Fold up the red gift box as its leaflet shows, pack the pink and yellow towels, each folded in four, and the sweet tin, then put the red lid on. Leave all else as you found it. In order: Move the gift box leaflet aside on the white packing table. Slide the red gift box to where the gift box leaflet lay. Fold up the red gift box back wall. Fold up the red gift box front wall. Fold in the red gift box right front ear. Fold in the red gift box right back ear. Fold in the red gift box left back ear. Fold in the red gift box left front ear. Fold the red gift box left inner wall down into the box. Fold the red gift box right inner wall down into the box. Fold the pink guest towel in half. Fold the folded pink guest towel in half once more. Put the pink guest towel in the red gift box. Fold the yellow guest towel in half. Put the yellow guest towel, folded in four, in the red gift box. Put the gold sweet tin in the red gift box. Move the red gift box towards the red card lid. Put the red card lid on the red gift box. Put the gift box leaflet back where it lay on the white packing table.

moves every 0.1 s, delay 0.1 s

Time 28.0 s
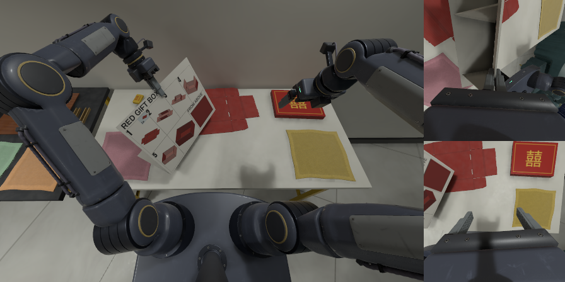C560 R569603346496593537599500511100e579533247 L449617370544587477578450461003e418552306 E500560

L469499503500486500500
L468499504500485500500
L469498504500485500500
L470498504500486500500
L470499504500486500500
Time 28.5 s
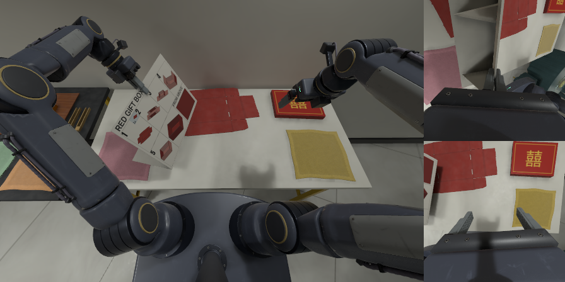C560 R569603346496593537599500511100e579533247 L431617373548587491586451485003e413551301 E500560

L469499504500485499500
L471498504500487499500
L480498502500491500500
hold
hold
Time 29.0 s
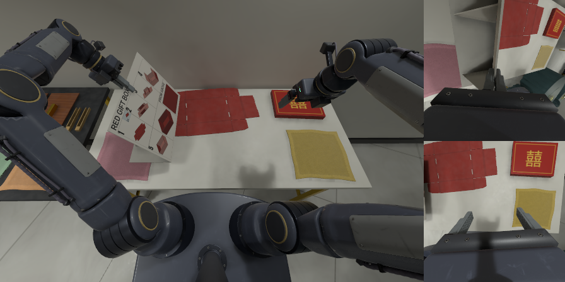C560 R569603346496593537599500511100e579533247 L420617374549587500587451501003e410551299 E500560

hold
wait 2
L501499499500500499500
hold
hold
L501498499
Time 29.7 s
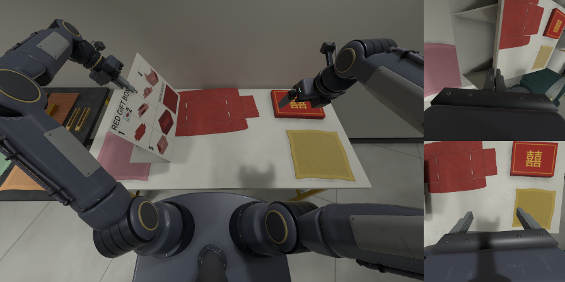C560 R569603346496593537599500511100e579533247 L420617374549587500587451501003e410551299 E500560

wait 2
R488511510
R476522521
R470529528
R470528528
R471527527
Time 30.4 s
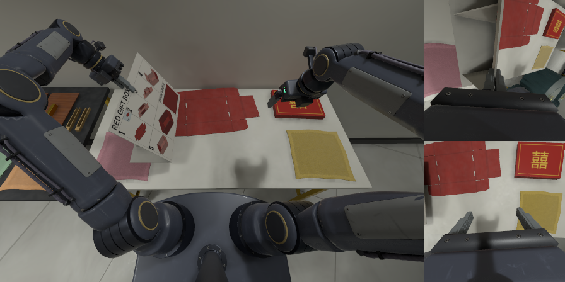C560 R561611353496593537599500511100e578532258 L420617375549587500587451501003e410551299 E500560

R471527526
R470528527
R470528528
R471527528
R470527528
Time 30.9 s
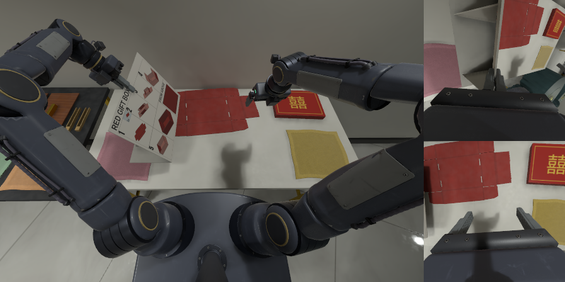C560 R546625367496593537599500511100e574535280 L420617374549587500587451501003e410551299 E500560

R470527527
R471527526
R471527526
R471528527 L501498498
R471528528
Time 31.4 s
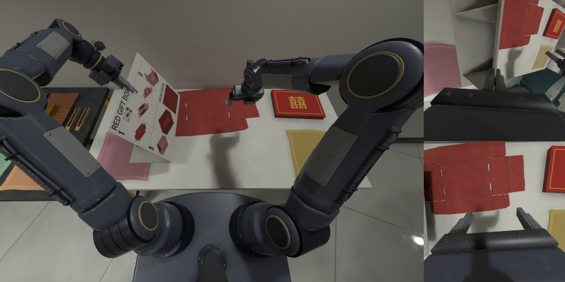C560 R530640382496593536599500511100e563542301 L420617374549587500587451501003e410551299 E500560

R472527527
R471527527
R471528527
R473529527
R473531527
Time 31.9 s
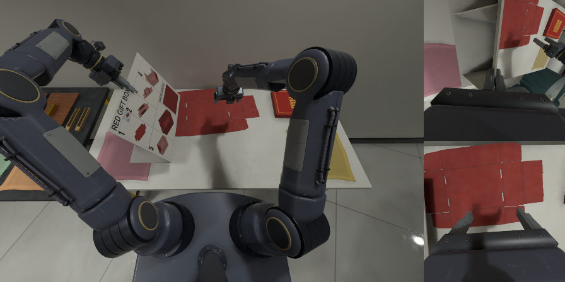C560 R515654396496593537599500511100e549555318 L420617374549587500587451501003e410551299 E500560

R473531527
R474531527
R474531527501499500500
R474532527
R474532526
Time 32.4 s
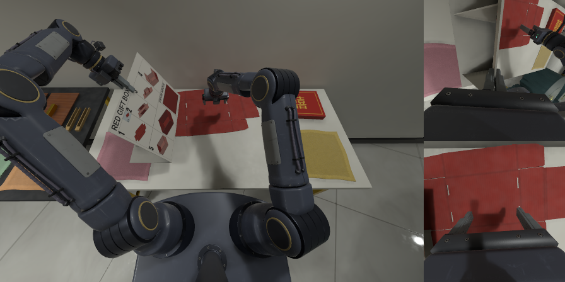C560 R501671410496593537599500511100e537575331 L420617374549587500587451501003e410551299 E500560

R476531525
R485524516
R495517506
R500512500
R501513498
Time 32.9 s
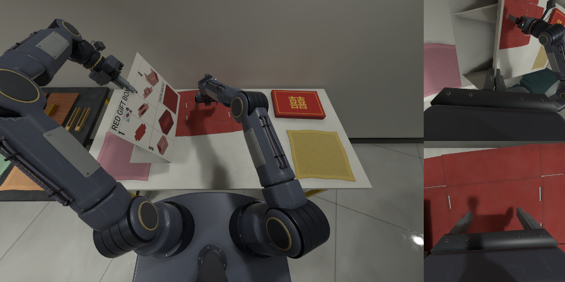C560 R491685420496593537599500511100e528597335 L421617374549587500587451501003e410551298 E500560

R501513499
R502512499
R502508499
hold
hold
